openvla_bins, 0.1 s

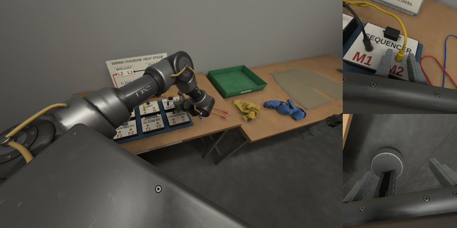R 449 85 314, 0 61 79, 88 37 -29, 110. L 42 -85 795, -35 -25 91, 91 -34 26, 30. Base. Head 28 53. Camera 641, 0 -61 -80

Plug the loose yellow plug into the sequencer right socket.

128 128 128 128 128 128 255 128 128 128 128 128 128 71 128 128 128 128 128
